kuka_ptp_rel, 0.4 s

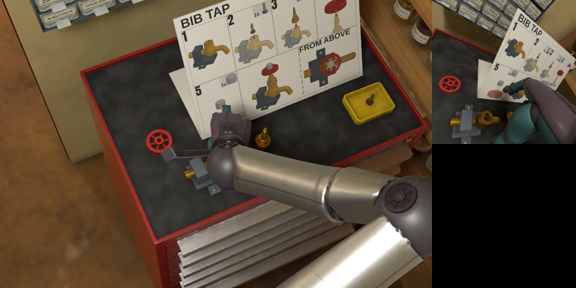R joints 64 65 56 117 42 -40 -81, 531 -123 142, 7 -2 -100, 97 -24 8, 96, tips 15 -12 123, 23 103 125, 6 106 125, -10 40 66, -22 40 59. Torso joints 963. Base. Camera 1 29 1300, 42 -11 -90, -19 -98 4

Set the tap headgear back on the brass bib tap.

PTP_REL {A1 0.63, A2 -2.80, A3 -7.05, A4 -7.15, A5 2.08, A6 20.36, A7 -12.94}
GRIP(73.0)
SET_thumb({thumb_x 0.0, thumb_y 17.3, thumb_z 1.7})
SET_index({index_x -0.3, index_y -13.2, index_z 1.3})
SET_middle({middle_x -0.1, middle_y -14.7, middle_z 0.1})
